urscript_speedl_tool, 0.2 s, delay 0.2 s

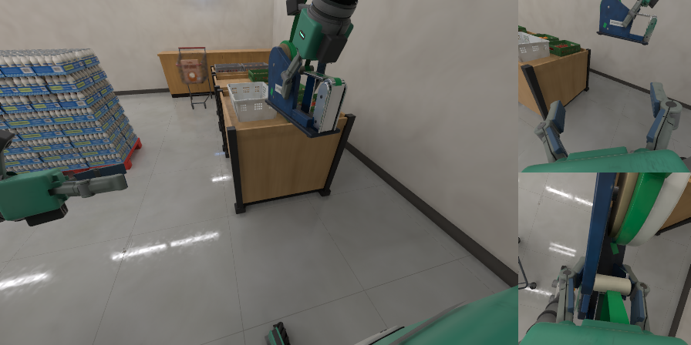R 87 108 411, -15 91 39, 94 1 34, 49. L -247 206 244, 79 18 59, 61 -37 -70, 116. Base. Head -20 40. Camera 557, 0 64 77, 100 0 0

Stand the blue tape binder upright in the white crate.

speedl(in_tool([0.001, -0.002, 0.000, 0.00, 0.00, 0.00]), a=5) # right
rq_move(168) # right
speedl(in_tool([0.000, 0.000, 0.000, 0.00, 0.00, 0.00]), a=5) # left
rq_move(0) # left
set_base([0.300, 0.042, 0.31])
set_head([0.00, 0.00])
